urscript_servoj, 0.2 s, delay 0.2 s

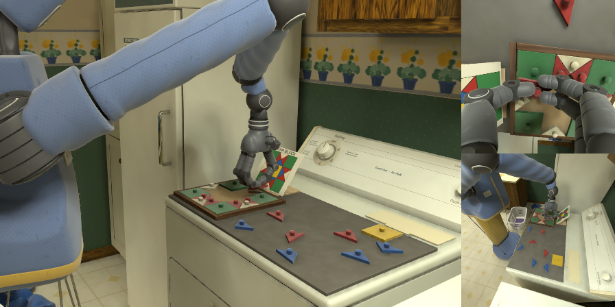R joints 120 7 -117 102 -61 24 -13, 698 115 60, 0 0 -100, -95 -30 0, 5, tips 0 -16 158, 15 9 159, -15 13 160. Torso joints 646. Base. Camera 153 -1168 523, 33 91 -25, 94 -33 1
servoj([2.0868, 0.1180, -2.0416, 1.7831, -1.0721, 0.4161, -0.2294])
rq_move(247)
set_thumb([0.000, -0.016, 0.158])
set_index([0.015, 0.009, 0.159])
set_middle([-0.015, 0.013, 0.160])
set_torso([0.646])
set_base([0.000, 0.000, 0.0000])

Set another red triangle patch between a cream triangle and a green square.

servoj([2.0729, 0.0699, -2.0392, 1.7480, -1.0557, 0.4172, -0.3159])
rq_move(253)
set_thumb([0.000, -0.014, 0.157])
set_middle([-0.015, 0.010, 0.158])
